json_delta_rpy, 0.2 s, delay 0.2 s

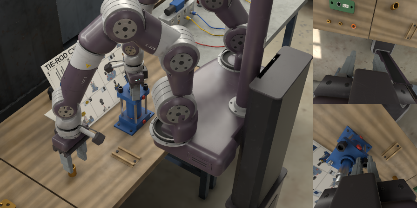R 379 -50 174, 0 0 -100, -78 63 0, 16. L 255 386 303, 0 0 -100, 0 -100 0, 46. Base. Camera -432 974 1321, 42 -60 -67, -82 -57 0

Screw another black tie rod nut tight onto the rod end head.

{"right": {"position": {"x": 0.3, "y": 0.7, "z": -0.8}, "rotation": {"roll": 0.0, "pitch": 0.0, "yaw": 12.4}, "grip": 0.33}}
